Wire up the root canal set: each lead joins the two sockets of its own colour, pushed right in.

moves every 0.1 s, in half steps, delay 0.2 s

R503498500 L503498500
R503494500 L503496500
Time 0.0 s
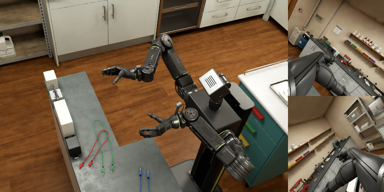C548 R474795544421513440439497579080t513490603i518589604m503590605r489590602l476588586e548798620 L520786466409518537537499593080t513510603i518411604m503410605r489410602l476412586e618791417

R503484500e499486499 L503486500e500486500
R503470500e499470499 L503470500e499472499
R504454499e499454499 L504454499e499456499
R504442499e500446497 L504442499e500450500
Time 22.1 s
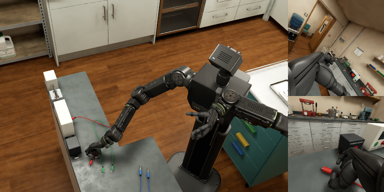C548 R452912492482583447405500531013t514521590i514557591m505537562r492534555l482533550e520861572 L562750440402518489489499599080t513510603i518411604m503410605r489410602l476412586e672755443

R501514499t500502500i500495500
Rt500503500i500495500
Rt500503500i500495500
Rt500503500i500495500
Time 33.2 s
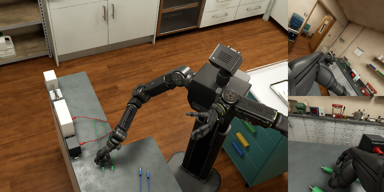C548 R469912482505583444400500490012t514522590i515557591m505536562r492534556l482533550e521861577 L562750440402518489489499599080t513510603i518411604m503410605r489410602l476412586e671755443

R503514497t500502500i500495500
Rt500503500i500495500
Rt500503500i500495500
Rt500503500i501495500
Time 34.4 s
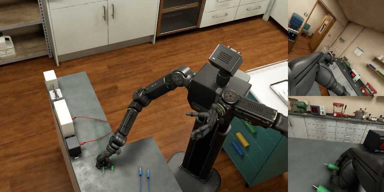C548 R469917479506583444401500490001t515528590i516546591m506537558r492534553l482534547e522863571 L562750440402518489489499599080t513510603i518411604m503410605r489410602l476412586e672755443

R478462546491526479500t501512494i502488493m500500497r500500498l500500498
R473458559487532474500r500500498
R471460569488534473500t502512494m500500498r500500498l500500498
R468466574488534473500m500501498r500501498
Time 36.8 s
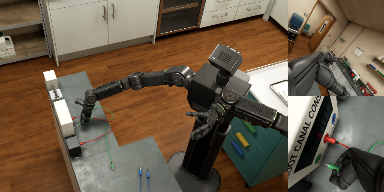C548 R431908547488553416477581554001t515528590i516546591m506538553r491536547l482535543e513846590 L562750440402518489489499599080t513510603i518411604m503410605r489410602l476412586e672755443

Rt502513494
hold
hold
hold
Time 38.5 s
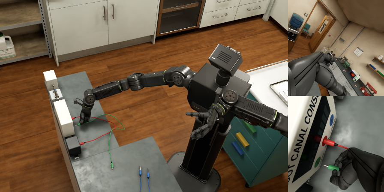C548 R429909548486553416484582555002t514528590i517546592m506539552r491536547l482535543e512846587 L562750440402518489489499599080t513510603i518411604m503410605r489410602l476412586e672755443

R492496494
R493496496503502494500
R494496497
R494496497
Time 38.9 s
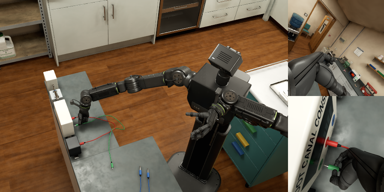C548 R427909547487557419492581558002t514528590i517546592m506539552r491536547l482535543e508844580 L562751440402518489489499599080t513510603i518411604m503410605r489410602l476412586e672755443

R496496496
R496498496
hold
hold
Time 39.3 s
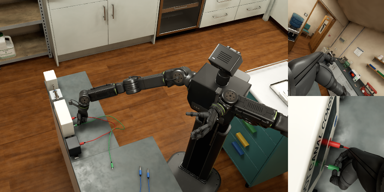C548 R426909546487557419493581558002t514528590i517546592m506539552r491536547l482535543e506842576 L562750440402518489489499599080t513510603i518411604m503410605r489410602l476412586e672755443

R503496500
hold
hold
R499498499
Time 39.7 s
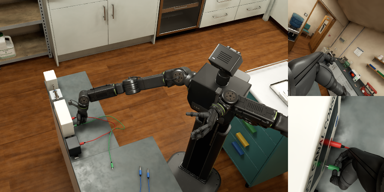C548 R425909546487557419493581558002t513528590i517546592m506539552r491536547l482535543e505841574 L562750440402518489489499599080t513510603i518411604m503410605r489410602l476412586e672755443

R494498497
R490496495t503514493i502486491m500499501
R492494491t504517491i502484489e475458439
R496494490t505519489i503482487e481464451
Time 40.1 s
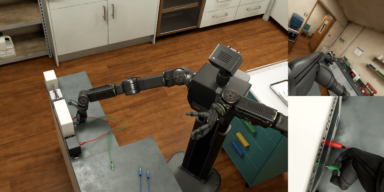C548 R424909546487557419493581558001t512528590i517546592m506539552r491536547l482535543e504840572 L562750440402518489489499599080t513510603i518411604m503410605r489410602l476412586e672755443

Rt505521487i504480485e489480474
Rt506523485i505478482
Rt507525483i506477480
hold
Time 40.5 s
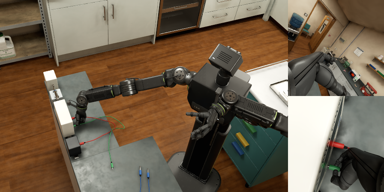C548 R423909545487557419493581558000t512529590i516546592m506538553r491536547l482535543e501835564 L562750440402518489489499599080t513510603i518411604m503410605r489410602l476412586e671755443

hold
R502496496e501506504
Re504510510
R502496496
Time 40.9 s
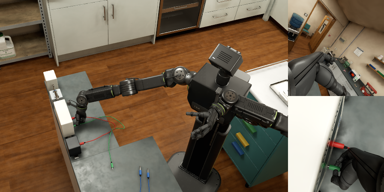C548 R423909545487557419493581558000t512529590i516546592m506538553r491536547l482535543e501834563 L562750440402518489489499599080t513510603i518411604m503410605r489410602l476412586e671755443

hold
hold
R503496494
hold
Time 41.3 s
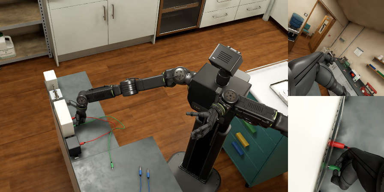C548 R423909545487557419493581559000t512529590i516546592m506538553r491536547l482535543e502836565 L562750440402518489489499599080t513510603i518411604m503410605r489410602l476412586e671755443

hold
hold
hold
Rt504519488i504481486
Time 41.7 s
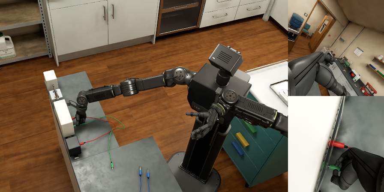C548 R423909545487558419493581559000t512529590i516546592m506538553r491536547l482535543e502837566 L562750440402518489489499599080t513510603i518411604m503410605r489410602l476412586e671756443

Rt501507497i501492497
Rt500499500i500499500
Ri500501500
Rt501498500i500501499
R503496497t501498500i500501499
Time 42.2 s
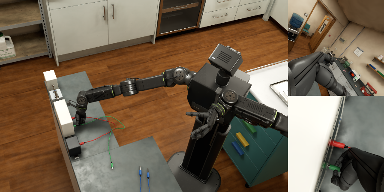C548 R423909545487557419493581559001t511528590i515547593m506538553r491536547l482535543e502837566 L562750440402518489489499599080t513510603i518411604m503410605r489410602l476412586e672756443

Rt501494501i500506499m500500501r500499501l500499501
Rt501494501i499508499m500499505
Rt501497500i499508499r500500504l500498504
Rt501500500i499503500m500500505r500499503
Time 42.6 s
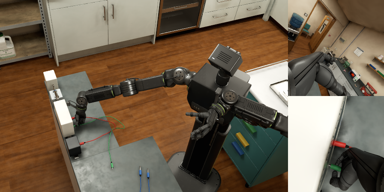C548 R423909544487557419493581558008t512524591i515552592m506537553r491535547l482535543e502837566 L562751440402518489489499599080t513510603i518411604m503410605r489410602l476412586e672756443

Rt501501500m500500505r500499506
Ri500499501l500501503
Rt501500500i500499500m500500503r500499504l500501503
R503496503497496506500r500500502
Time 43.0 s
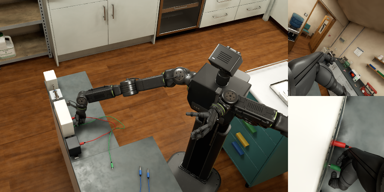C548 R423909544487557419493581558012t513522591i514557591m506537559r492534551l482533546e502837566 L562750440402518489489499599080t513510603i518411604m503410605r489410602l476412586e672755443

R507496504495492510500
R508494506494490514500m499500502l501499501
R511494506493490515500m499500501
hold
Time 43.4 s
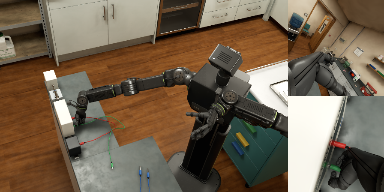C548 R423908545487556418489581557011t514523591i514557591m506537562r492534555l481534549e503839569 L562751440402518489489499599080t513510603i518411604m503410605r489410602l476412586e672755443

hold
R503496500
hold
hold
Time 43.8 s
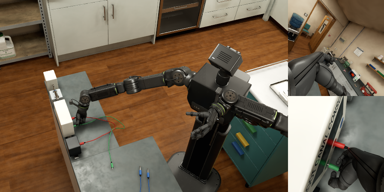C548 R424908545487553416481582554011t514523591i514557591m505536563r492534555l482533550e507843577 L562750440402518489489499599080t513510603i518411604m503410605r489410602l476412586e672756443

R506500503t500502500i500497500
R507500504501500501500t500505500i500495500
R507500504
Ri500495500
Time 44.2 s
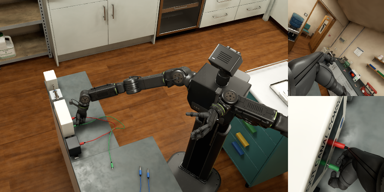C548 R424908545487553416482582554011t514523591i514556591m505536563r492534555l482533550e507843577 L562750440402518489489499599080t513510603i518411604m503410605r489410602l476412586e672755443

Ri500495500
Rt500501500i501495500
Rt500502500i501495500
R500496500t500503500i500500499
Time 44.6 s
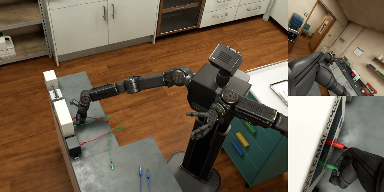C548 R424908546487553416481582555003t514527591i515551592m505536563r492534555l482533550e507843578 L562750440402518489489499599080t513510603i518411604m503410605r489410602l476412586e672755443

R494496497t501504498i501494497m500500499
R487494493t502514491i503485490m501500498r500500498l500500498
R485494490t504522484i505478483m501500497
R488494487t505524483i506477481m500500497r500500497l501500498
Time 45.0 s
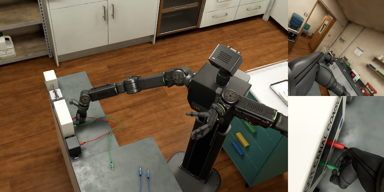C548 R424908546487553416481582555001t514529591i515549592m505536563r492534555l482533550e507843577 L562750440402518489489499599080t513510603i518411604m503410605r489410602l476412586e672756443

Rm500500497l501500498e479470451
Rt506523484i506476480m500500497r500500498
Rr500500498l500500498
Rm500500497r500500498l500500498
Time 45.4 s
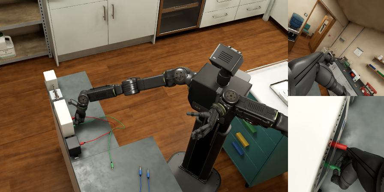C548 R422908545487553416481582555000t512530589i515549592m505536558r492534552l483533547e503839569 L563750440402518489489499599080t513510603i518411604m503410605r489410602l476412586e671755443

hold
Rm500500497r500500498l500500498
R502496496t504515491i504483489m500500499r500500499l500500499
R504496499t501503499i501497499m500500501r500500501l500500501
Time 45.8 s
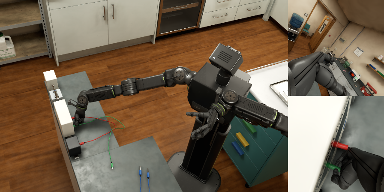C548 R422908545487553416481582555000t512531590i515549592m505537555r492534550l482533545e502837566 L562750440402518489489499599080t513510603i518411604m503410605r489410602l476412586e671755443

R507496502t500499500i500501500m500500502
Rt500498500i500502500
R507498499t500497500
Rt500497500i500502500
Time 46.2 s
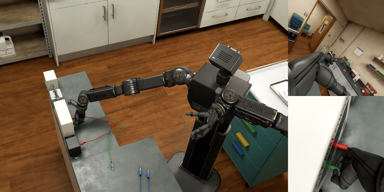C548 R422908545487553416481581555000t513530590i515549593m506536555r492533551l482533545e504840569 L562750440402518489489499599080t513510603i518411604m503410605r489410602l476412586e671755443

Rt500493500i499507499m500500502r500500501l500500501
Rt500490501i498512499m500500504r500500502
R504496502t501492501i499509499m500500505l501499502
Rr500500502l501499502
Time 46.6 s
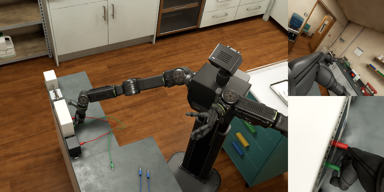C548 R422908544487553416481582555009t512524590i515555592m506536557r492533551l482533546e505841571 L562750440402518489489499599080t513510603i518411604m503410605r489410602l476412586e672755443

R506496503i500501500m500500502r500500502
Rl500500501
Rm500500501r500500501l500500501
R506496503r500500501
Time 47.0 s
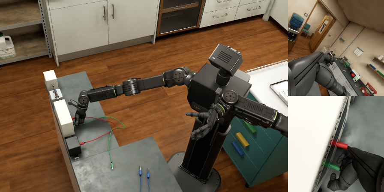C548 R422908544487553416481582555018t513518591i514562591m505536562r492533554l483532548e505841571 L562750440402518489489499599080t513510603i518411604m503410605r489410602l476412586e672755443

Ri500499500
Rl500501501
hold
R504494504
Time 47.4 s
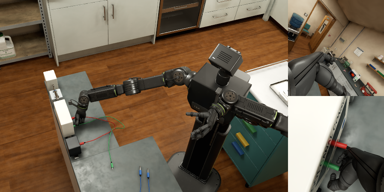C548 R423908545487553416481582555018t513518591i514561591m505536562r492533555l482532549e506842573 L562750440402518489489499599080t513510603i518411604m503410605r489410602l476412586e672755443

R505490511
R511484526
R519478537500498500500
R526470539500490500500
R529464530500480500500
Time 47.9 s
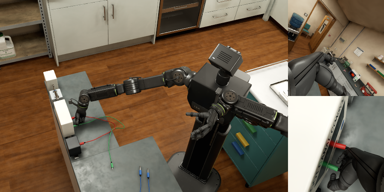C548 R423907546487553416481582555018t513518591i514560591m505536562r492533555l482533550e507843575 L562751440402518489489499599080t513510603i518411604m503410605r489410602l476412586e672755443

R535458525500470500500i499502500
R539450521500466500500
R541448519500466500500e510478551
R541450517499466499500e506470550
